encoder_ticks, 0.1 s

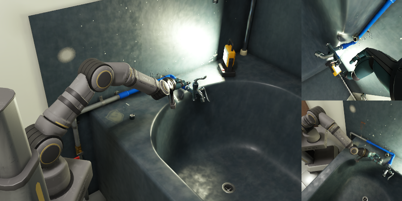R joints 33 50 -6 80 -45 -30 -64, 628 -381 679, 60 -79 -11, 72 59 -35, 17, tips 13 19 104, 13 60 106, 5 37 62. Torso joints 255. Camera -579 -432 1442, 80 13 -58, 17 -99 0
2428,2614,1984,2953,1536,1711,1322,17,13,19,104,13,60,106,5,37,62,255

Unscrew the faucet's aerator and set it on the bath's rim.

2487,2733,1971,2770,1404,1637,1359,17,13,19,104,13,60,106,5,37,62,255
